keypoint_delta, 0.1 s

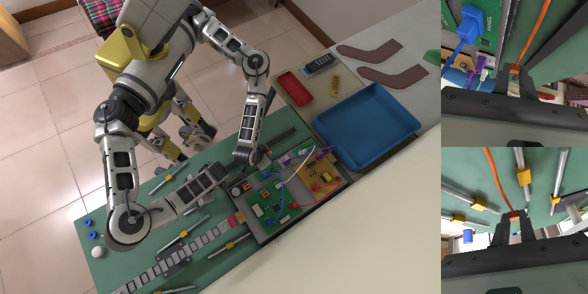R -104 798 93, -54 78 -33, 45 -7 -89, 18. L 211 795 283, 54 78 31, -58 8 81, 18. Base. Camera 1631, 3 93 36, 100 -3 0

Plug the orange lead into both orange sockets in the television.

R498464501535517491514515521 L503462503491519465475517498
